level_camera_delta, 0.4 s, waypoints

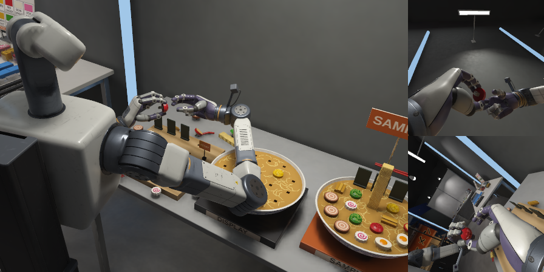R -70 625 1107, -94 -5 -34, -34 6 94, 46, tips 15 16 124, 24 77 125, 7 77 125, -10 40 66, -21 39 60. L -122 621 1090, 94 5 34, -3 100 -8, 28, tips 16 -23 124, 25 -66 126, 6 -65 125, -10 -43 56, -22 -42 51. Base. Camera 888, 2 56 83, 100 -3 0

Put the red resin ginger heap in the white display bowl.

R460499486503500500501t500500500i500500500m500500500r500500500l500500500 L500500500500500500485t502476493i497517494m500507497r500500500l501501500 B500500500
